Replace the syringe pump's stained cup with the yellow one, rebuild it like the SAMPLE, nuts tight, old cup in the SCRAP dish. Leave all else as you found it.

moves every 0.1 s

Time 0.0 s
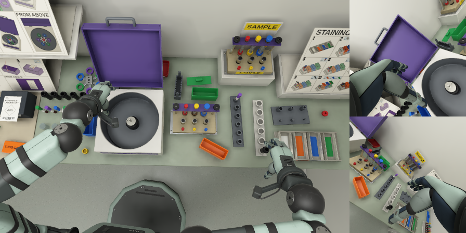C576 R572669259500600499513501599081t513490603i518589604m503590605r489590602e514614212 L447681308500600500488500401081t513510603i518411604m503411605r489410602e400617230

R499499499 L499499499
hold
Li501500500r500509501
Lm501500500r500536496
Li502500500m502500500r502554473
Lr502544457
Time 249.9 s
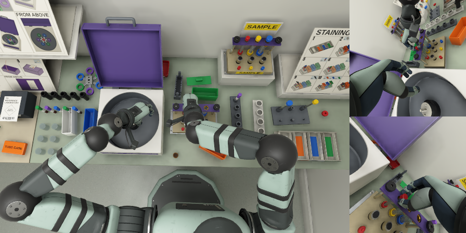C576 R515719315496600505502495600012t514525605i520549606m506550605r492536548e563632259 L474704299501600500435501424034t513484604i520437605m505437606r492466555e410642231

Rt500499500i500501500m500501500
Rt500499500i500501500m500501500
Rt500497500i500503500m500503500
Rt500494500i500508500m500507500r500499502
Rt500493500i500511500m500509500r500499504
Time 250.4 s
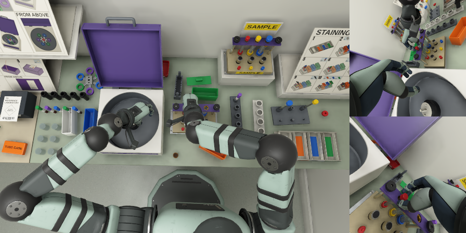C576 R515720315496600505502495600021t513521605i520554606m506555605r492535549e563632259 L474704299501600500435501424034t513484604i520437605m505437606r492466555e410642231

Rt499496500i500508500r500499505
Rm500503500r500499505
Rr500499504
hold
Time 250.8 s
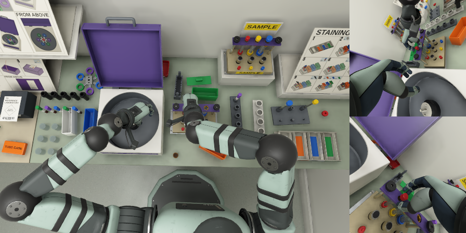C576 R515719315496600505502495600030t513518605i520560606m506560605r492534555e563632259 L474704299501600500435501424034t513484604i520437605m505437606r492466555e410642231

hold
R501498499
R501491499
R502484499
R509484499
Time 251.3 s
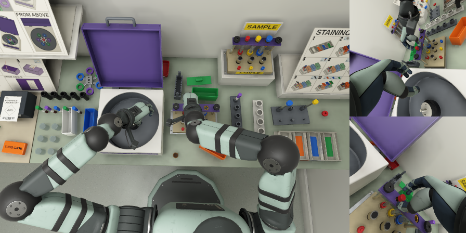C576 R515716315496600505502495600030t513518605i520560606m506560605r492534555e564630258 L474704299501600500435501424034t513484604i520437605m505437606r492466555e410642231

R518487500
R532491501
R543493501
R550495501499500500500
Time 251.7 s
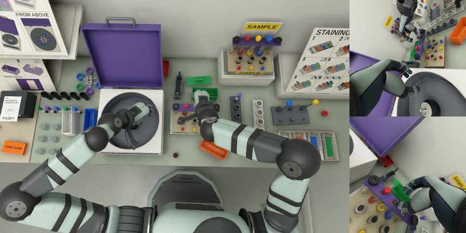C576 R527712316496600505502495600030t513518605i520560606m506560605r492534555e575627256 L474704299501600500435501424034t513484604i520437605m505437606r492466555e410642231

R553496501
R554497501e546503492
R554498501e546505490
R554499502e543506488
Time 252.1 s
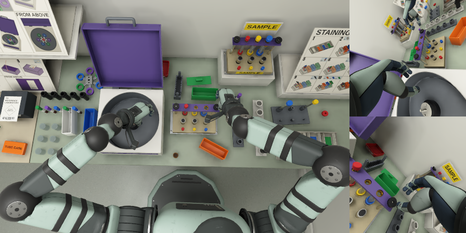C576 R550711317496600504502496600030t513518605i520560606m506560605r492534555e595627251 L474704299501600500435501424034t513484604i520437605m505437606r492466555e410642231

R554499502499501499500e541508486
R554499501
R554500501499500499500
R554500501
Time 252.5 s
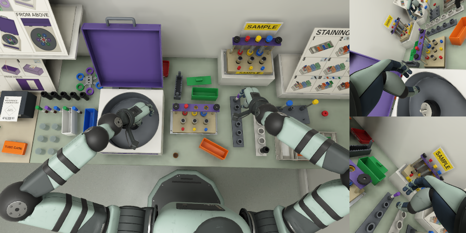C576 R573711318497600502502498600030t513518605i520560606m506560605r492534555e613631244 L474704299501600500435501424034t513484604i520437605m505437606r492466555e410642231

R554500502
R554501502499500499500
R553501502
R553501502
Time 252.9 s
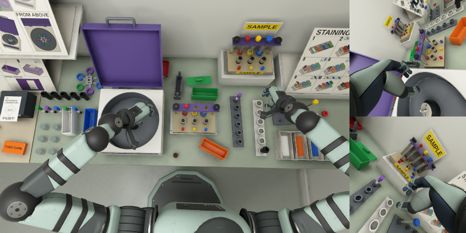C576 R597712320497600501502499600030t513518605i520560606m506560605r492534555e626637236 L474704299501600500435501424034t513484604i520437605m505437606r492466555e410642231

R553502501e521517487
R553502501499500499500e517516490
R553503501e513514493
R553503502e510513495
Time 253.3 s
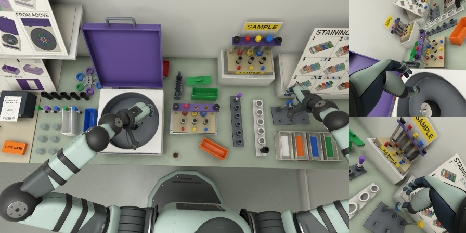C576 R620713321498600500502500600030t513518605i520560606m506560605r492534555e634644231 L474704299501600500435501424034t513484604i520437605m505437606r492466555e410642231

R553503502500501499500e508512498
R552505501
R550506501500500499500
R543507501
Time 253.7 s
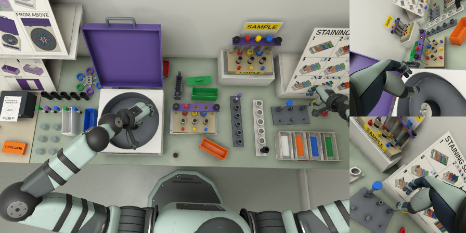C576 R643716322498600500502501600030t513518605i520560606m506560605r492534555e637649230 L474703299501600500435501424034t513484604i520437605m505437606r492466555e410642231

R534508501
R520509500
R508509499
R501505499
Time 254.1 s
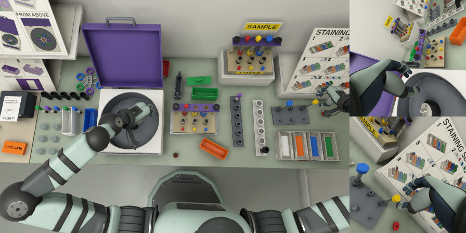C576 R653720323498600499502501600030t513518605i520560606m506560605r492534555e638652232 L474704299501600500435501424034t513484604i520437605m505437606r492466555e410642231

R500501499
hold
R499499499499500500500
hold
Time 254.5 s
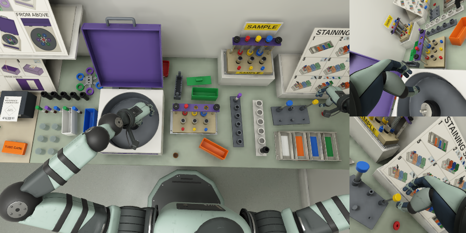C576 R653720323498600499502501600030t513518605i520560606m506560605r492534555e638652233 L474703299501600500435501424034t513484604i520437605m505437606r492466555e410642231

hold
hold
R499499498
R498501498
R496503498501500499500
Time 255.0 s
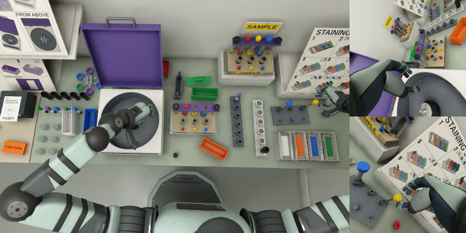C576 R653721322499600499502501600030t513518605i520560606m506560605r492534555e638652233 L474704299501600500435501424034t513484604i520437605m505437606r492466555e410642231

R495506498
R497508498
R499510499
R499510499
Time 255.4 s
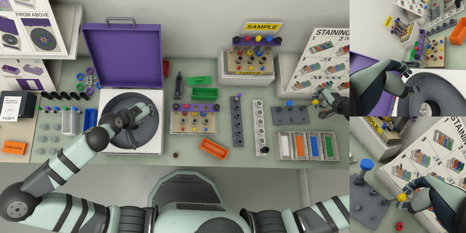C576 R652725322499600499502501600030t513518605i520560606m506560605r492534555e638653233 L474704299501600500435501424034t513484604i520437605m505437606r492466555e410642231

R499507499
hold
hold
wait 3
R498499499
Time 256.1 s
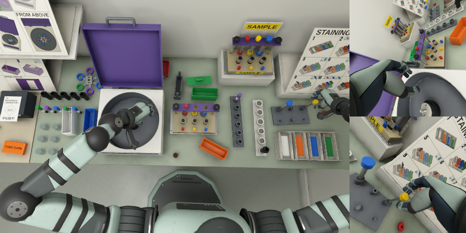C576 R652726322499600499502501600030t513518605i520560606m506560605r492534555e639654233 L474704299501600500435501424034t513484604i520437605m505437606r492466555e410642231

hold
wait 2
Rt500505500i499495500m500496500
Rt500507500i499493500m500494500
Ri500493500
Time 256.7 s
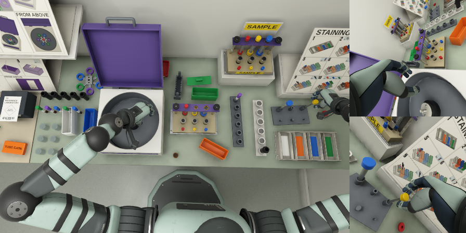C576 R651726322499600499502501600023t513522605i520556606m506557606r492534555e639654233 L474704299501600500435501424034t513484604i520437605m505437606r492466555e410642231

Rt500506500i500493500m500494500
Rt500506500i500493500m500494500
Rt500502499i500493499m500499499
R499499499t500504499i500497499m500498499
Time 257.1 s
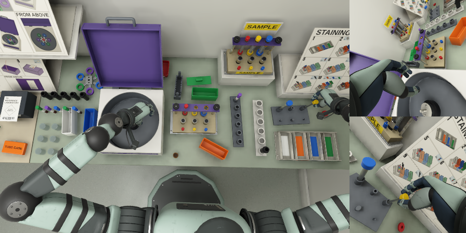C576 R651726322499600499502501600014t513525606i520550606m506553606r492534555e639654233 L474704299501600500435501424034t513484604i520437605m505437606r492466555e410642231

Rt500509497i499497498m499496498r500500499
Rt501509498i499498499r500500498
hold
R499493498r500500498
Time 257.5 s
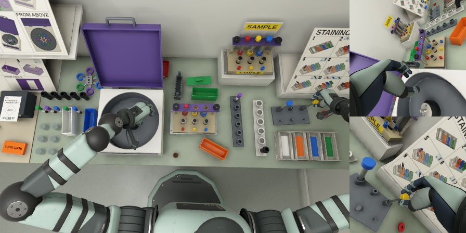C576 R651726322499600499502501600013t513526605i520550606m505553605r492534554e639654233 L474704299501600500435501424034t513484604i520437605m505437606r492466555e410642231

R499483498i499496499r500500498
R498470499
R496459499
R489453498r500501498
